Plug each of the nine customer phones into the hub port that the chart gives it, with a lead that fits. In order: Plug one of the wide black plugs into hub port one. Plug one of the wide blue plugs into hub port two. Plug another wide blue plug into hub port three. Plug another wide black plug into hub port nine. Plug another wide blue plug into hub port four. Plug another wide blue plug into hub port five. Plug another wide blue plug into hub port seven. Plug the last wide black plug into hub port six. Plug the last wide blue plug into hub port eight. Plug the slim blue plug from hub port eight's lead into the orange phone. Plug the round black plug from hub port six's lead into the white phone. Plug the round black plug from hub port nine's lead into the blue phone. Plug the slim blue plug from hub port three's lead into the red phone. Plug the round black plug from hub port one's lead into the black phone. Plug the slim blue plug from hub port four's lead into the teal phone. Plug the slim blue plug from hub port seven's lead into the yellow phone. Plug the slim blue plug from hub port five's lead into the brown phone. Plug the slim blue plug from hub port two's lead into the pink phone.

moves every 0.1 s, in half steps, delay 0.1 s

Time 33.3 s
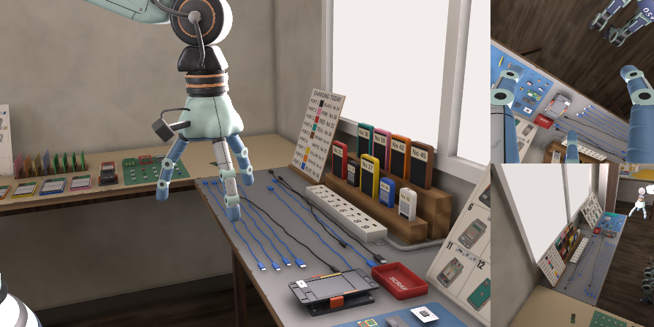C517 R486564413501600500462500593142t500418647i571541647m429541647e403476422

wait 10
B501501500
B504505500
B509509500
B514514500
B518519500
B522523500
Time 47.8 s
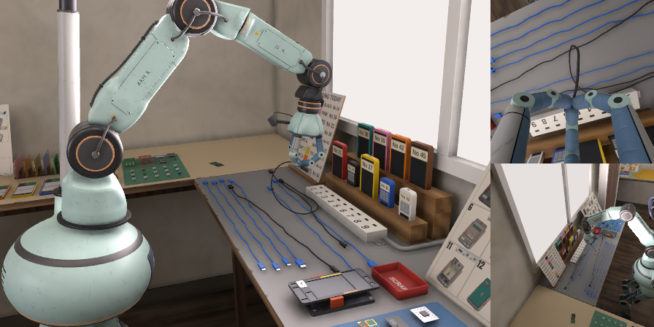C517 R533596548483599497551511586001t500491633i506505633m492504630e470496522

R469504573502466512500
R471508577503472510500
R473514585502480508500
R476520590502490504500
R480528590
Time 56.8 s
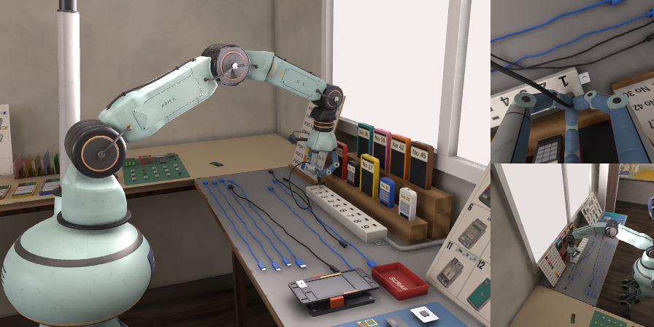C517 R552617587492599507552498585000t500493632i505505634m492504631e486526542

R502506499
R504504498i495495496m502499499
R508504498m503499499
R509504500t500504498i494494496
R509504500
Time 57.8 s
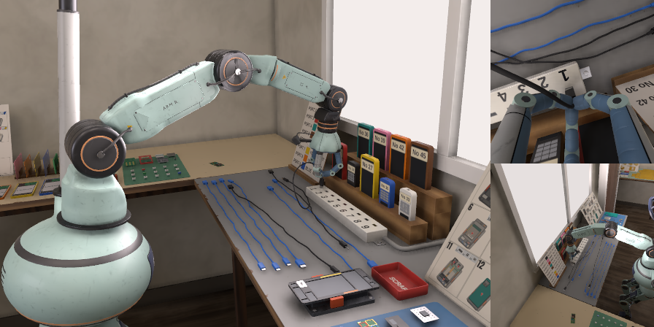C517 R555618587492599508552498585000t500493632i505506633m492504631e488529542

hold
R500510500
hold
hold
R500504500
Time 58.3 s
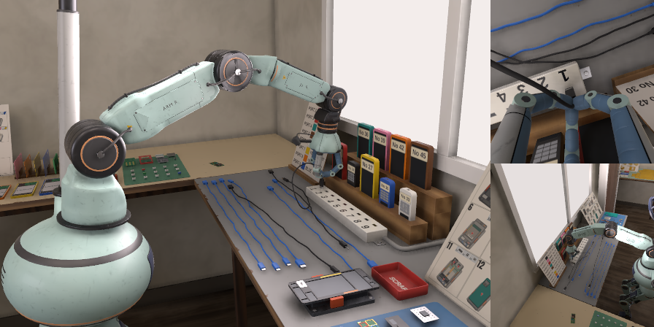C517 R555618587492599508552498585000t500493632i505506633m492504631e488530542

R500496500
R500490500
R500486500i493493494
Ri493494494m504499498
Rt500503498i496495496m501500499
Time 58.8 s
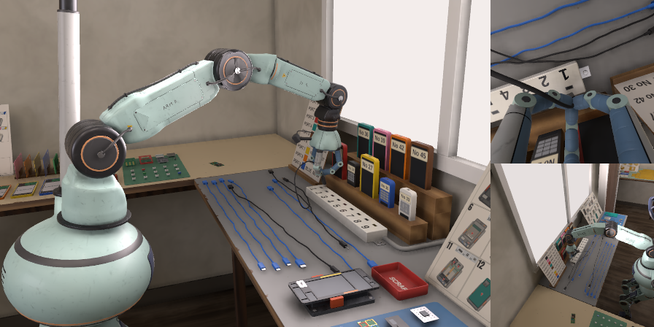C517 R555616587492599507552498585000t500493633i505505634m492504631e488529541

hold
hold
Rm502500499
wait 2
R496500500
R488500499
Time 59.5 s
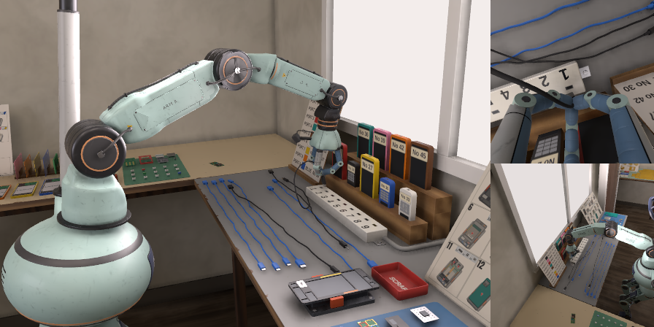C517 R555616587492599507552498585000t500493633i505505634m492504631e488529541

R487498500
R489498501
R494500501
R498504501
R500506500
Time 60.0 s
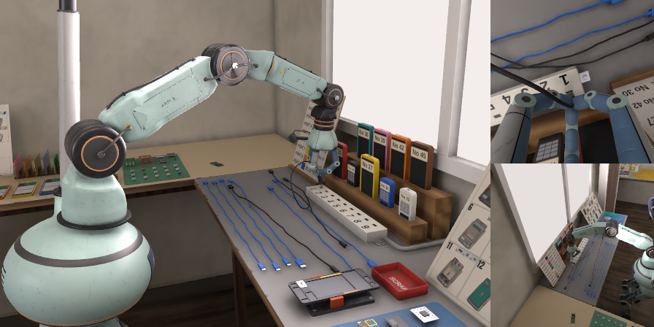C517 R553616587492599507552498585000t500493633i505505634m492504631e486526541

R500506500
R500506500
R500506500
R504504498
R508504498
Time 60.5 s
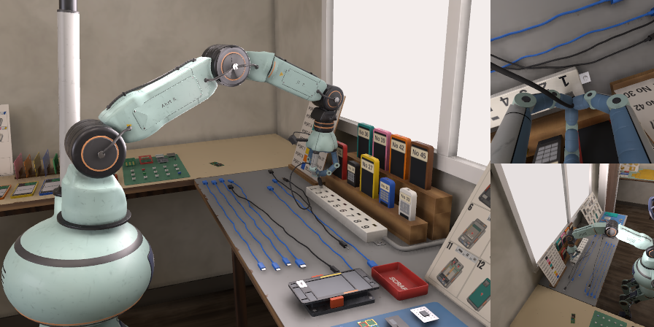C517 R553617587492599507552498585000t500493633i505505634m492504631e486526541

R508504498i495495496m503499499
R508504498t500504498i494494495m503499498
R511504499
R510506497
R505510497i493494495m504498498
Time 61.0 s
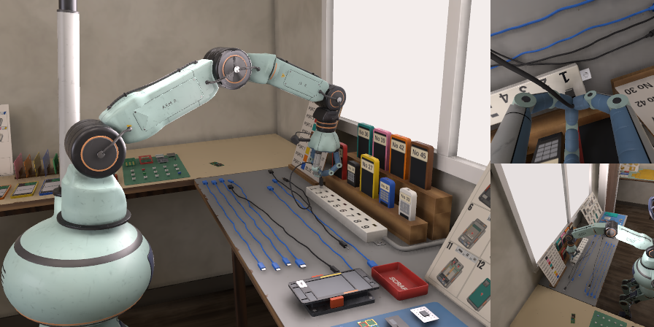C517 R555617587492599508552498585000t500493632i505505634m492504631e488528541

R502514499t500505497i493493494
Rt500506497i492493494m505498497
Rt500506496i491492493
hold
hold
R500504500
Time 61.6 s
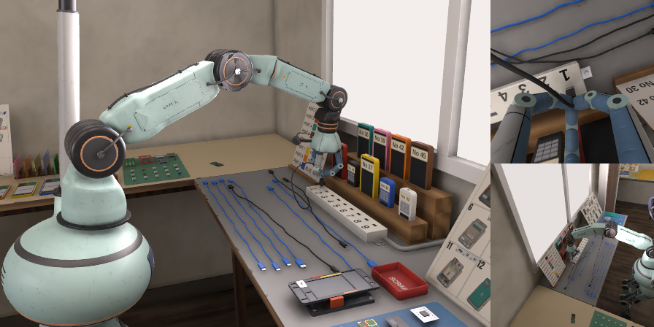C517 R555618586492599508552498585000t500493632i505505633m492504631e488529541

R500498500
R500492500
R500488500t500505497i493493494
R500490500t500504498i495494496m502500499
R500496500i494494495m503499498
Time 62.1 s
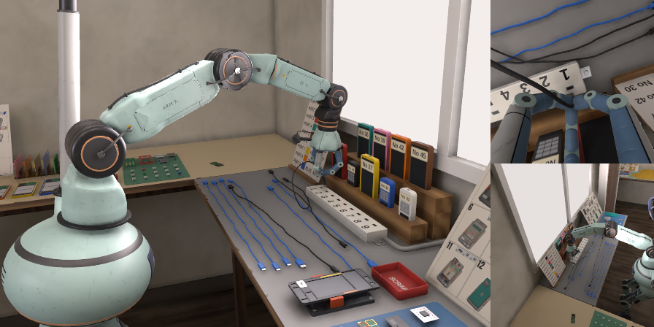C517 R555616586492599507552498585000t500493632i505505634m492503631e488528541

hold
Ri495495496m503500499
Rt500503498i496495496m502500499
hold
hold
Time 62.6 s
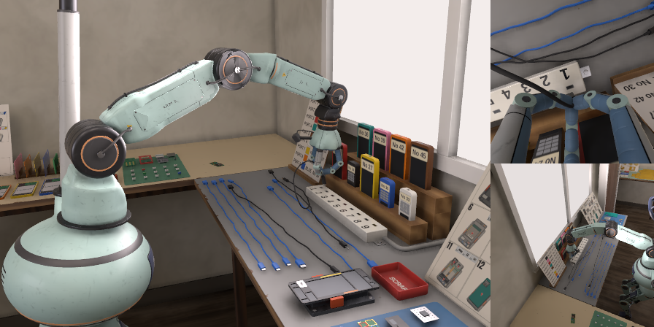C517 R555616586492599507552498585000t500493633i505505634m492504631e488528541

R496500500
R489500501
R488500502
R490500503
R494502501
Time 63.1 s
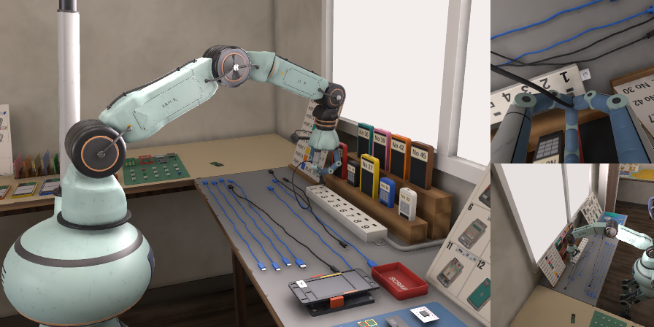C517 R554616586492599507552498585000t500493633i505505634m492504631e487526541

R498504501
R500506500
R500508500
R500508500
R500506500
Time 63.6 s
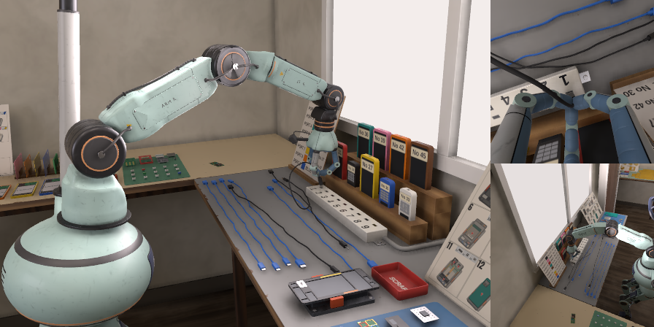C517 R553617587492599507552498585000t500493633i505505634m492504631e487526541

R504504500
R508504498i495495496
R508504498t500504497i494494495m503499498
R508506498
R510506497
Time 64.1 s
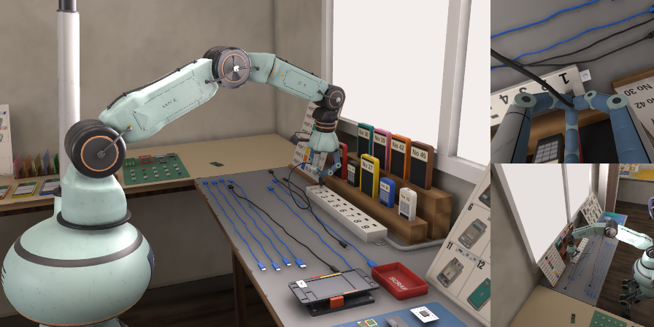C517 R554617587492599508552498585000t500493632i505505633m492504631e487528541

R510508497m504499498
R506512499t500505497i493493494m505498497
R502514499t500506497i492493494
R499512498i491493493m506497496
hold
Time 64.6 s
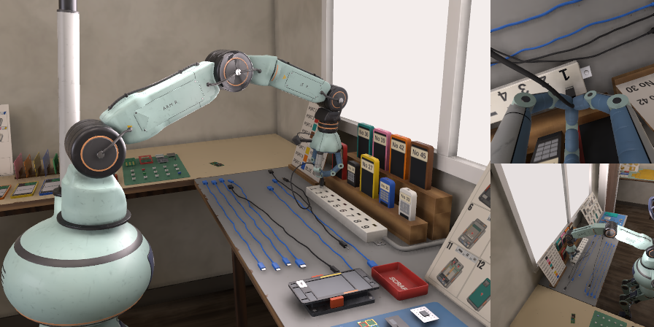C517 R556618586492599508552498585000t500493632i505505633m492504631e488530541

R500512500
hold
hold
hold
R499510498
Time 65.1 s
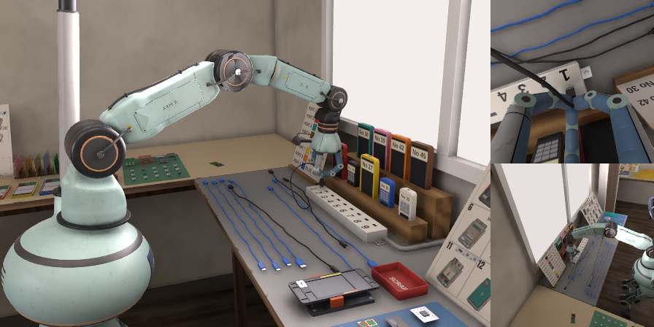C517 R556618586492599508552498585000t500493632i505505633m492504631e488530541

R496510497
R497514499
R499520498
R500524500
R500526500
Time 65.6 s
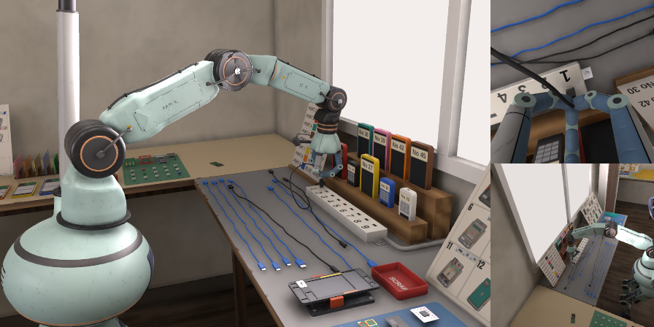C517 R555619586492599508552498585000t500493632i505505633m492504631e488529541

R500520500
hold
hold
hold
R500508500
R501500502i492492494
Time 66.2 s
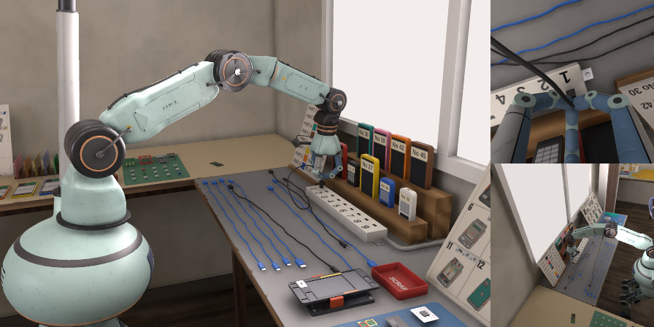C517 R555619586492599508552497585000t500493632i505506633m492504631e488530541

R501498502t500502498i496495496m503499498
Rt500496499i503500498m498502500
Rt500492500i509503499m494504501
Rt500492501i509503500m494504502
Rt500494500i508503500
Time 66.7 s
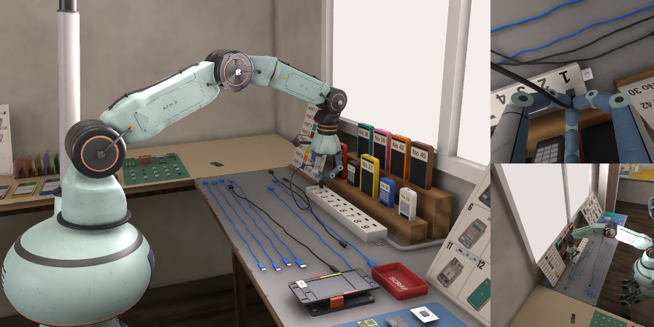C517 R555619586492599507552498585006t500488632i508506632m490505631e488529542

Rt500498500i503501500
hold
hold
hold
hold
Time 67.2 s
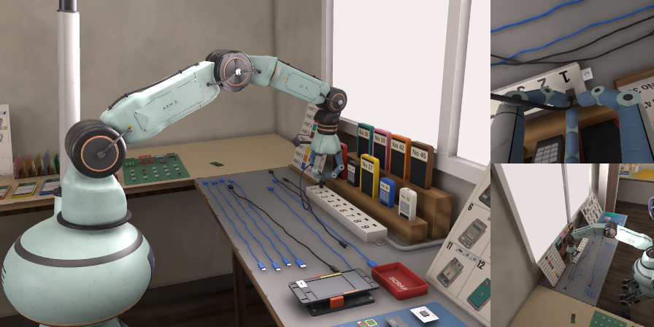C517 R555619586492599507552498585017t500483633i515508632m486508633e488529542

hold
R500484500
R498464501500496500500
R495438498499492498500
R492420498501488497500
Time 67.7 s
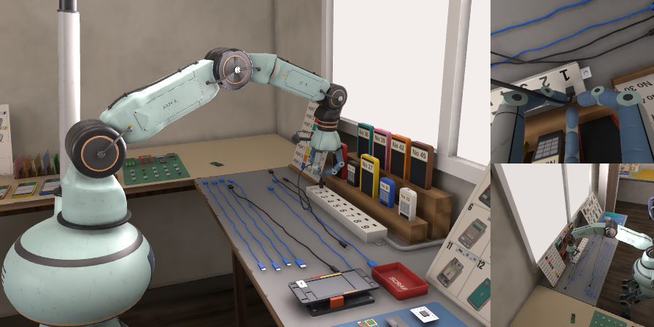C517 R555615586492599507551498586017t500483633i515508632m486508633e487528541

R484424495501480497500
R476440493498472496500
R470460491500468496500
R463480490500466496500
R459488488500464496500
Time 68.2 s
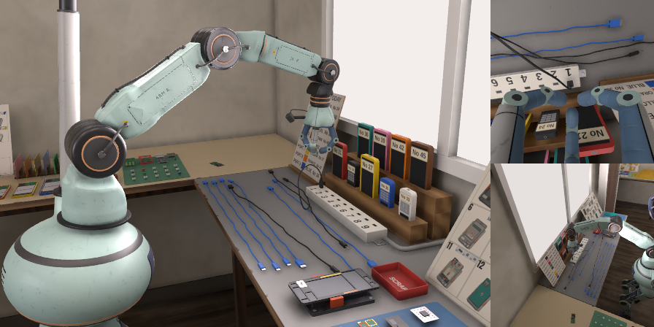C517 R550598585494600506532496595017t500483633i515508632m486508633e480514539

R459490488500464496500
R460494490499462494500
R460496494502462495500
R462500502502464495500
R466506509502464495500
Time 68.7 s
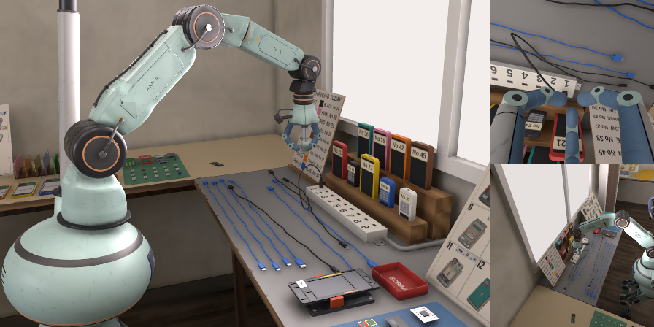C517 R539596582498600505496495600017t500483633i515508632m486508633e471502535

R470510521503464496500
R472510529504464495500
R474512532504462495500
R473512530504462495500
R475518529504464495500
